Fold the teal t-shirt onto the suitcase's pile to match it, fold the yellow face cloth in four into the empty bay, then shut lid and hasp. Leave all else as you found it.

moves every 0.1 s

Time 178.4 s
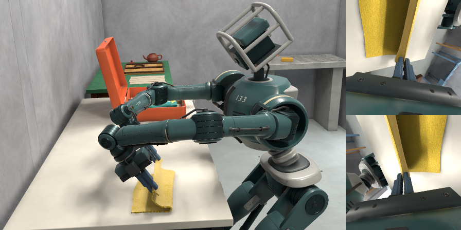C518 R482656593558581499419558501005e480611662 L481656538558581500581442500006e521597517

R484517501501499496500 L485516499500501496500
R486518501 L487518499
R489519501501500500500 L490519498499500500500
R493518501 L493518498
R496516501 L496515499
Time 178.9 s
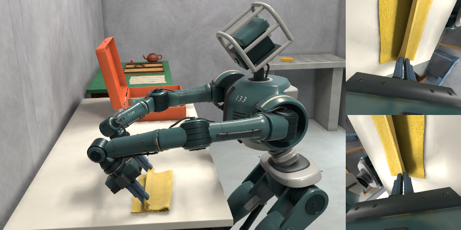C518 R475665593562579500421562500005e481616657 L475665538561579500579439499006e514606527

R498513501 L498512498
L499507498
R500503500
hold
hold
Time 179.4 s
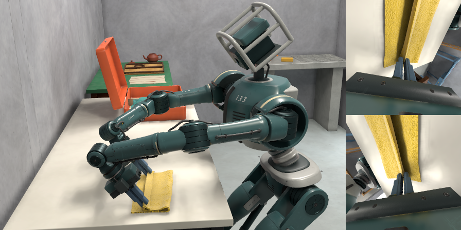C518 R474668593561579500421561500005e481617656 L474668538561579500579439499006e514608528

R501501501 L503500499
R502501500 L505500499499500500497
R502501500500500502500 L505500499499500501500
R501501500500500504512 L504500500499500503513
R499500500501500507500 L501499500500500507500
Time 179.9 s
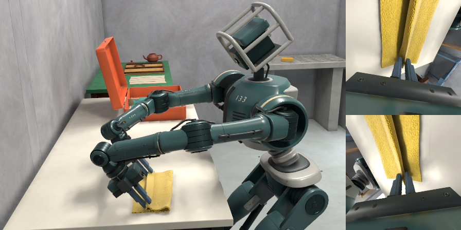C518 R475668593558581500419558500014e481617658 L476668538559581499581441500015e515606524

R497499499501500510512 L498499499500500510511
R496498499500499512500 L496499499500500512500e510485484
R495499500500500513503 L495499500500500512503
R495499500500500512500 L494499500500500512500
R494499499500500512500 L493500500500500512500
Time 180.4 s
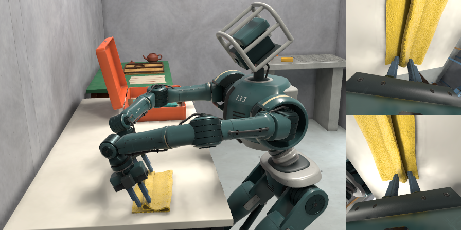C518 R472668593539592501408539501025e480612662 L473668538539592499592461500025e521599515

R493500499500500511500 L493500500500500511500
R494500500499500510503 L493500500500500510503
R495500500499500508500e500490505 L494500499500500508500
R496500500500500506500e500492502 L495500500500500506500
R498500500
